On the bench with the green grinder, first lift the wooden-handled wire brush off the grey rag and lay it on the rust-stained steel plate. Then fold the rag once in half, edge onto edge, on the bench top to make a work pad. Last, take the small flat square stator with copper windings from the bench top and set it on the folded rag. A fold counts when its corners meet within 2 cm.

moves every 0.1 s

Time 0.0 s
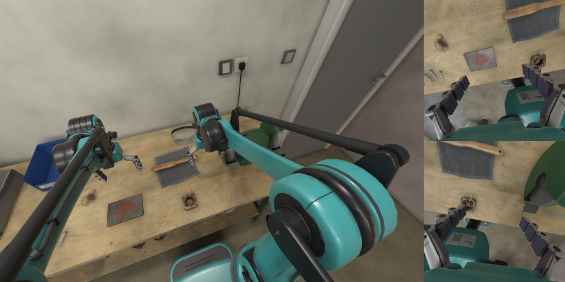C549 R496655356500600500595500532116e534552266 L415648333500600500595500532116e450552238

R500499499 L501499499
L503501503500504500500
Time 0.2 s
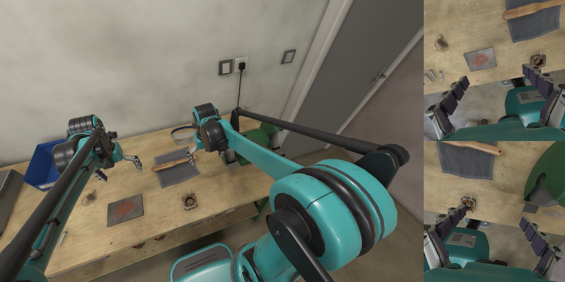C549 R496655356500600500595500532116e534552266 L415648333500600500595500532116e450552238

L507506510500511500460
R501498499 L512512521500520500460
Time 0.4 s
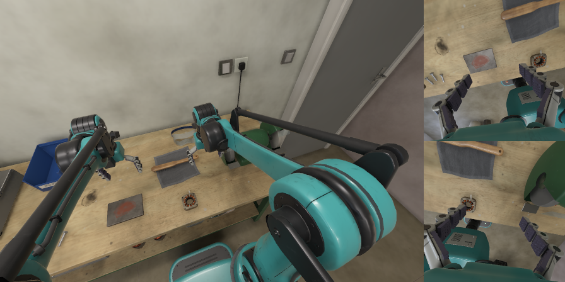C549 R496655356500600500595500532116e534552266 L416649335500600500597500526096e449552240

L518518531500529500460
L522522538500536500483
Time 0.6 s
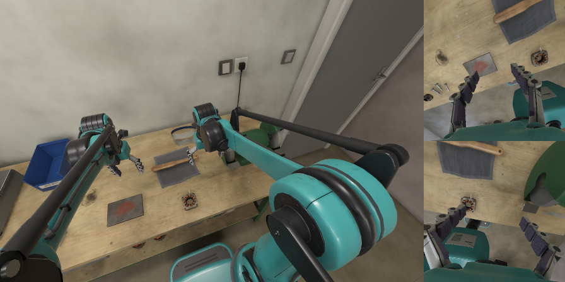C549 R496655356500600500595500532116e534552266 L419652340500600500600500510076e449553244

L524525541500539500500
L524526542501540500500
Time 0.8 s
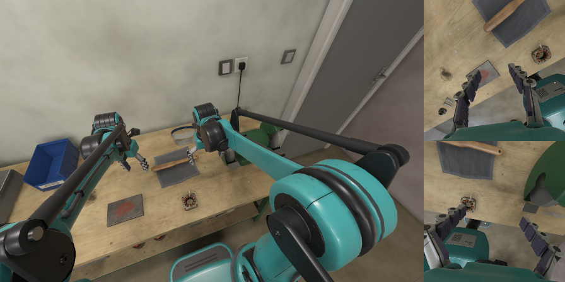C549 R496655356500600500595500532116e534552266 L423657347500600499599500487066e447555250

L525526542501540500500
L525526541501541500500
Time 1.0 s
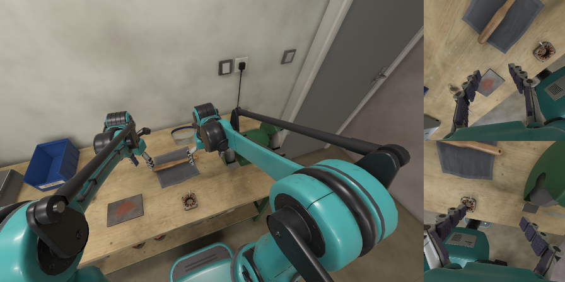C549 R496655356500600500595500532116e534552266 L427661354500600500594500465066e447557257

L524527541500541500500
L523529540500541499500
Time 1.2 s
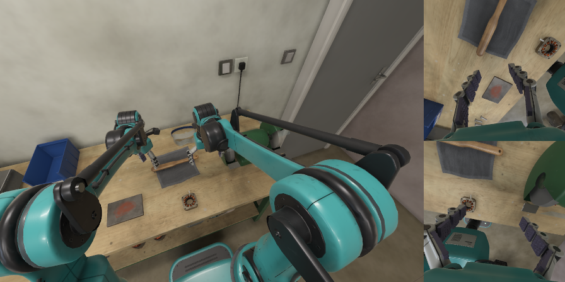C549 R496655356500600500595500532116e534552266 L431666361499600499583500444066e447560264

R500499499 L523531539500541499500
L521534537501540499500
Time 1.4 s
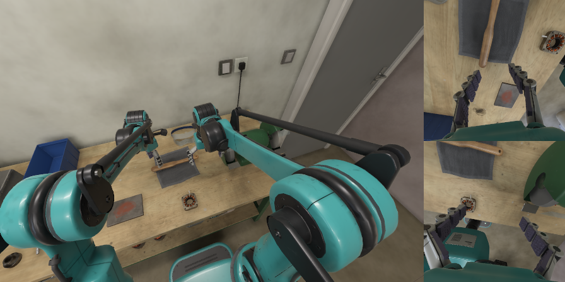C549 R496655355500600500595500532116e534552265 L434671367500600499568499427066e447563272

L520536533501540500500
L515538527501534500500
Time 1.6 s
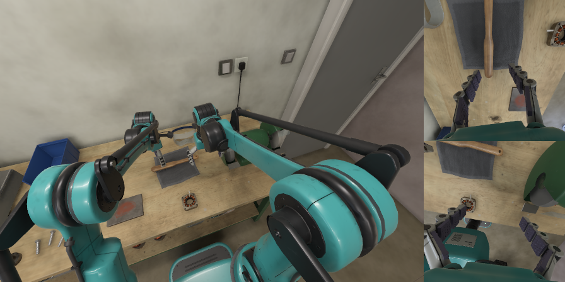C549 R496655355500600500595500532116e534552265 L438678373500600499550500413066e448567278

L512538519501527500500
L507534511501517500500
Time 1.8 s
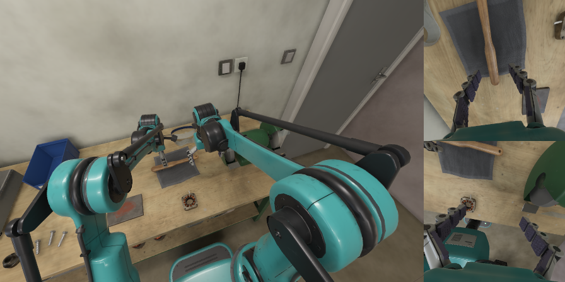C549 R496655355500600500595500532116e534552265 L439683375500600500539500408066e448571283

L503528505
L501519501
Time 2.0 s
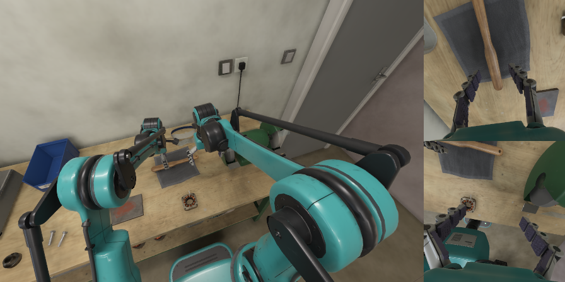C549 R496655355500600500595500532116e534552265 L440689377500600500532500405066e448574287

hold
hold
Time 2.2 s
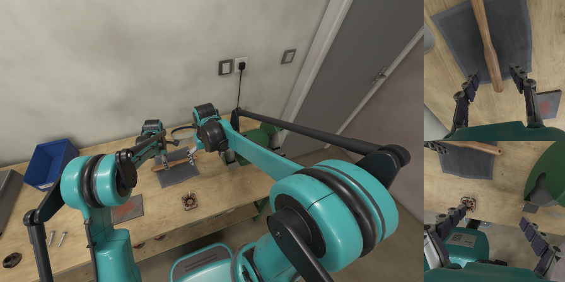C549 R496655355500600500595500532116e534552265 L440691377500600500532500405066e448575288

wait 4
L500498498
L500497498
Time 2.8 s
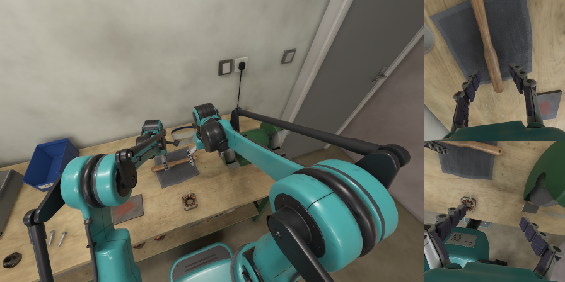C549 R496655355500600500595500532116e534552265 L440691377500600500532500405066e448575288

hold
hold
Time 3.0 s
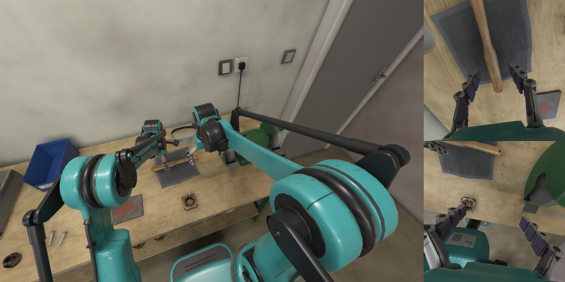C549 R496655355500600500595500532116e534552265 L440691377500600500532500405066e448575288

hold
L500499499
L500503500
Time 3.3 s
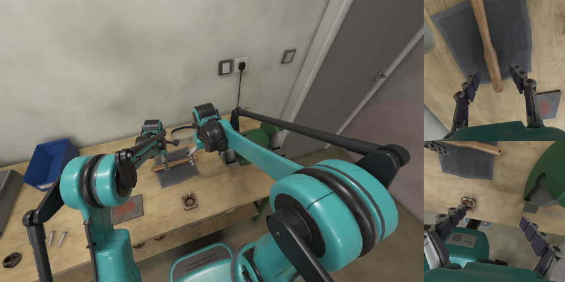C549 R496655355500600500595500532116e534552265 L440691377500600500532500405066e448575288

L500508500
L500515501
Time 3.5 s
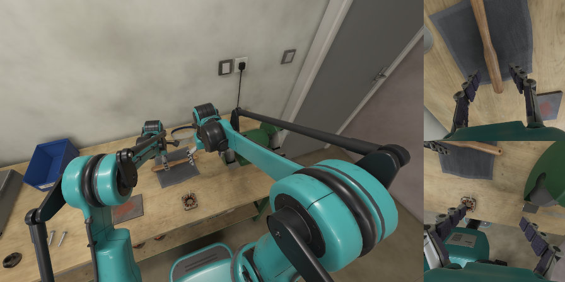C549 R496655355500600500595500532116e534552265 L440692377500600500532500405066e448575288

L500519501
L500520500
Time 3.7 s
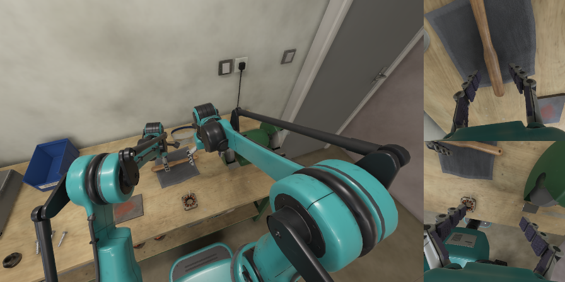C549 R496655355500600500595500532116e534552265 L440696377500600500532500405066e448577290

L500518499
L500514499
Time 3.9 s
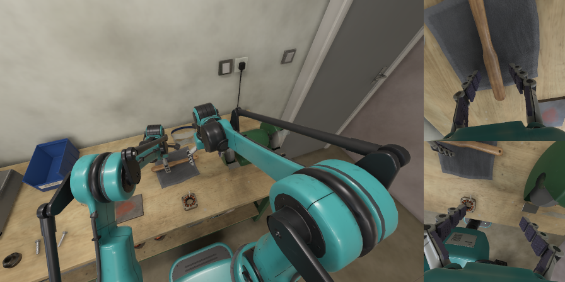C549 R496655355500600500595500532116e534552265 L440699377500600500532500405066e448579292

L500510499
L500506499
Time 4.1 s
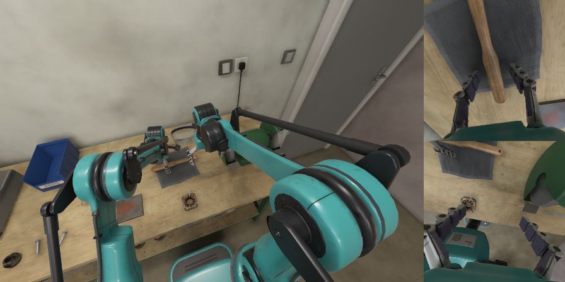C549 R496655355500600500595500532116e534552265 L440701377500600500532500405066e448580293

hold
hold
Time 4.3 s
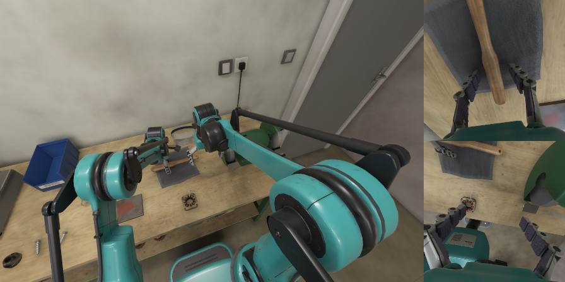C549 R496655355500600500595500532116e534552265 L440702377500600500532500405066e448580293

L500498499500500500460
L500498499500500500460
L500498499500500500460
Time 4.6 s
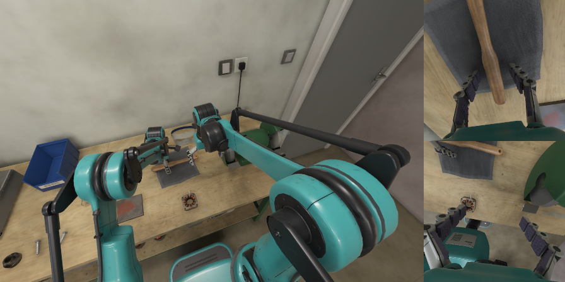C549 R496655355500600500595500532116e534552265 L440702377500600500532500405066e448580293

hold
L500498499500500500471
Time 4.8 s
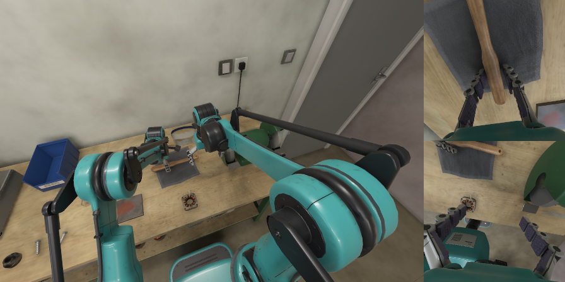C549 R496655355500600500595500532116e534552265 L440702377500600500532500405028e448580293

hold
hold
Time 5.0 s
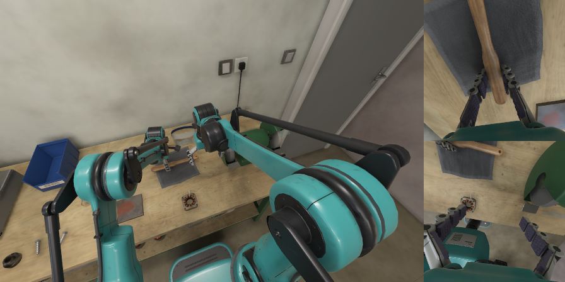C549 R496655355500600500595500532116e534552265 L440701377500600500532500405028e448580293

L500499499
L500498499500500500490
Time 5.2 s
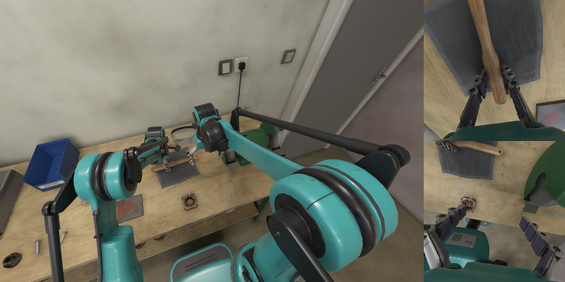C549 R496655355500600500595500532116e534552265 L440701377500600500532500405028e448580293

L500492499
L500485499
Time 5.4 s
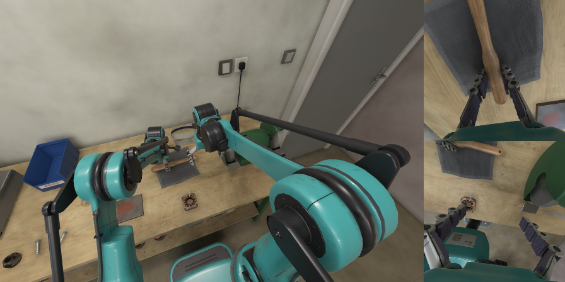C549 R496655355500600500595500532116e534552265 L440701377500600500532500405028e448580293

L500476499
L500471499
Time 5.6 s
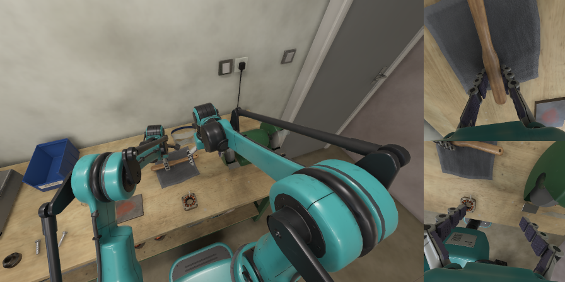C549 R496655355500600500595500532116e534552265 L440698377500600500532500405028e448579291

L500470499
L500473499
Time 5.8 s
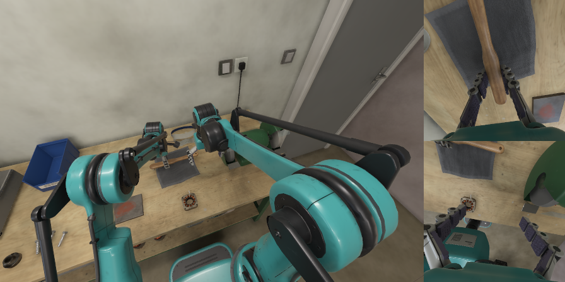C549 R496655355500600500595500532116e534552265 L440693377500600500532500405028e448576289

L500481499
hold
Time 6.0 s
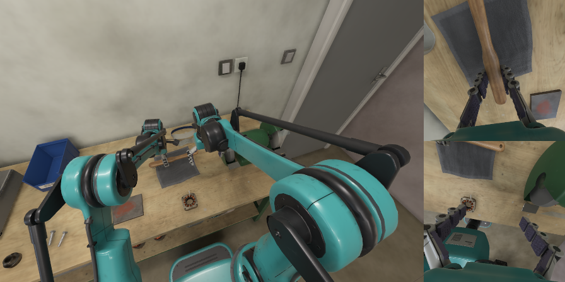C549 R496655355500600500595500532116e534552265 L440690377500600500532500405028e448575288

hold
hold
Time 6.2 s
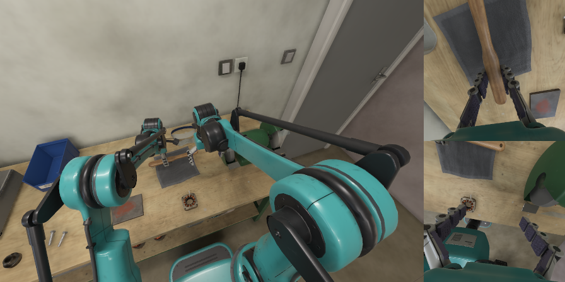C549 R496655355500600500595500532116e534552265 L440689377500600500532500405028e448575287

hold
L494496490
L487495481
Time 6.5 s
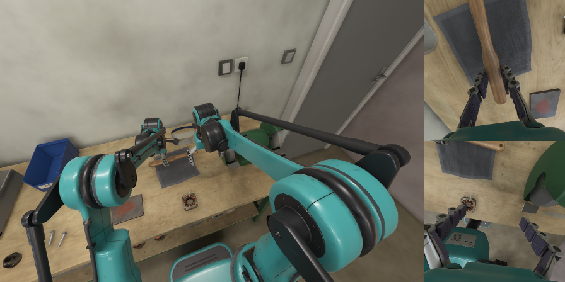C549 R496655355500600500595500532116e534552265 L440689377500600500532500405028e448574287

L478493466
L470493456
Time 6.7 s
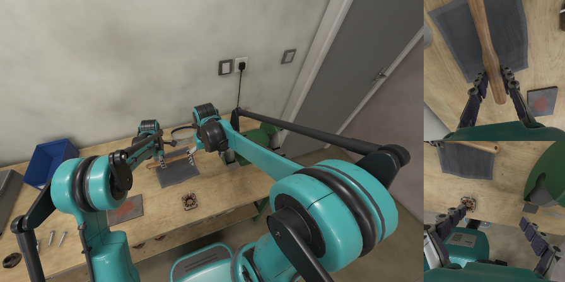C549 R496655355500600500595500532116e534552265 L437688373500600500532500405028e447572284

L465494448
L462496444
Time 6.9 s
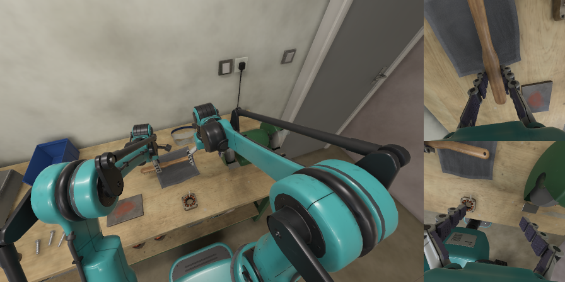C549 R496655355500600500595500532116e534552265 L431687365500600501532501405028e445568279

L461497442
L461498441499500500500
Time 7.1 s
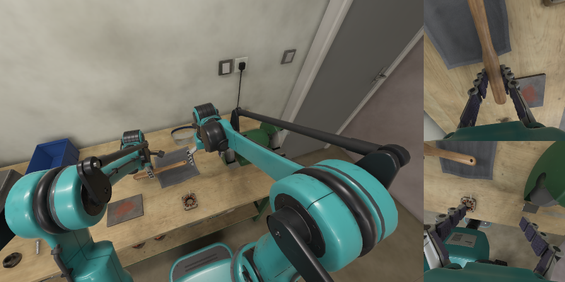C549 R496655355500600500595500532116e534552266 L425687356500600501532501405028e443565274

L461498441
L462498441
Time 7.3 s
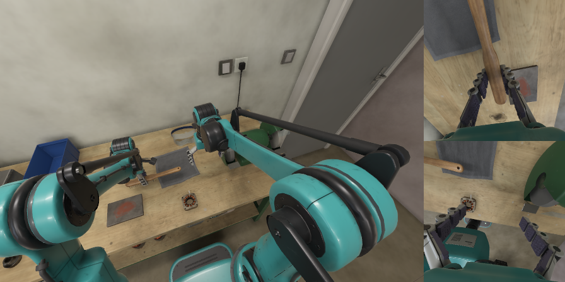C549 R496655355500600500595500532116e534552266 L418687347500600501532500405028e441563269

L462498441
L462500443
